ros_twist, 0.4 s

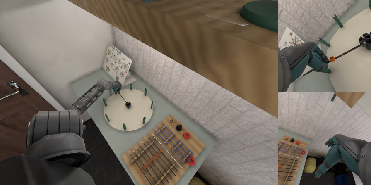R 361 -49 1301, 0 0 -100, 100 0 0, 96, tips 15 -12 123, 21 106 124, 4 106 125, -13 107 122. L 267 732 874, -7 23 -97, -93 -36 -2, 0, tips 15 -38 124, 24 -52 126, 6 -53 125, -10 -43 56. Base. Camera 190 70 1641, 25 58 -78, 92 -40 0

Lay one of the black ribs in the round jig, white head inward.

right_twist: {linear: {x: 0.000, y: 0.000, z: 0.000}, angular: {x: 0.00, y: 0.00, z: 0.00}}
right_gripper: {position: 0.096}
right_thumb: {thumb_x: 0.000, thumb_y: 0.000, thumb_z: 0.000}
right_index: {index_x: 0.000, index_y: 0.000, index_z: 0.000}
right_middle: {middle_x: 0.000, middle_y: 0.000, middle_z: 0.000}
right_ring: {ring_x: 0.000, ring_y: 0.000, ring_z: 0.000}
left_twist: {linear: {x: 0.000, y: 0.000, z: -0.003}, angular: {x: -0.02, y: 0.01, z: 0.02}}
left_gripper: {position: 0.002}
left_thumb: {thumb_x: -0.004, thumb_y: 0.035, thumb_z: 0.010}
left_index: {index_x: 0.004, index_y: -0.022, index_z: 0.007}
left_middle: {middle_x: 0.003, middle_y: -0.020, middle_z: 0.004}
left_ring: {ring_x: 0.000, ring_y: 0.000, ring_z: 0.000}
cmd_vel: {linear: {x: 0.000, y: 0.000}, angular: {z: 0.000}}
